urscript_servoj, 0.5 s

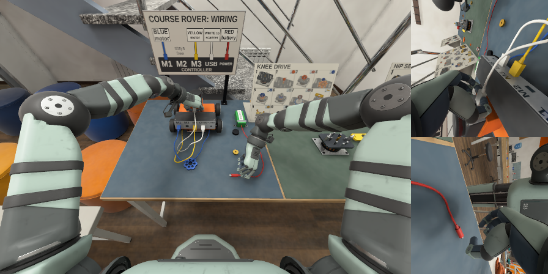R joints 134 17 12 102 -16 -70 -172, 394 -132 54, 2 49 -87, -100 2 -1, 14, tips 14 20 91, 14 58 91, 6 36 62, -8 34 55. L joints 120 16 46 68 13 -31 -105, 659 50 133, 46 2 -89, -4 100 0, 6, tips 15 -25 91, 16 -51 92, 5 -38 52, -9 -36 47. Torso joints 675. Base. Head 0 49. Camera 133 0 546, 66 0 -75, 0 -100 0
servoj([2.3338, 0.2998, 0.2049, 1.7765, -0.2855, -1.2251, -3.0080]) # right
rq_move(210) # right
set_thumb([0.014, 0.020, 0.091]) # right
set_index([0.014, 0.058, 0.091]) # right
set_middle([0.006, 0.036, 0.062]) # right
set_ring([-0.008, 0.034, 0.055]) # right
servoj([2.0954, 0.2851, 0.8036, 1.1949, 0.2283, -0.5459, -1.8385]) # left
rq_move(235) # left
set_thumb([0.015, -0.025, 0.091]) # left
set_index([0.016, -0.051, 0.092]) # left
set_middle([0.005, -0.038, 0.052]) # left
set_ring([-0.009, -0.036, 0.047]) # left
set_torso([0.675])
set_base([0.000, 0.000, 0.0000])
set_head([-0.0004, 0.8501])

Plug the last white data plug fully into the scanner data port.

servoj([2.3341, 0.2997, 0.2048, 1.7774, -0.2855, -1.2245, -3.0082]) # right
set_middle([0.006, 0.036, 0.063]) # right
set_ring([-0.009, 0.034, 0.055]) # right
servoj([2.0805, 0.2676, 0.7974, 1.1398, 0.2127, -0.5995, -1.8597]) # left
rq_move(255) # left
set_thumb([0.016, -0.034, 0.087]) # left
set_index([0.017, -0.042, 0.087]) # left
set_ring([-0.009, -0.035, 0.047]) # left
